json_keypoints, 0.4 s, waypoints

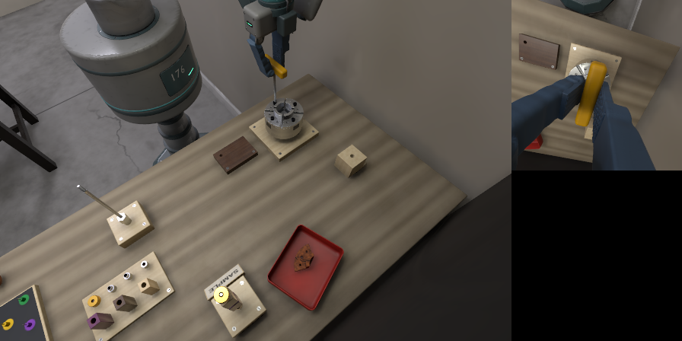R 494 -10 200, 2 -1 -100, 45 89 0, 16. Base. Camera 721 -476 621, -29 42 -86, 88 47 -7
{"arm": {"points": [491.5, -9.0, 320.3, 485.8, -26.0, 200.3, 502.1, 6.6, 200.4]}, "base": [0.0, 0.0, 0.000]}

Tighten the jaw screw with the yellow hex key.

{"arm": {"points": [485.2, -11.1, 321.0, 491.6, -19.6, 201.0, 483.3, -1.4, 201.0]}, "base": [0.0, 0.1, 0.000]}
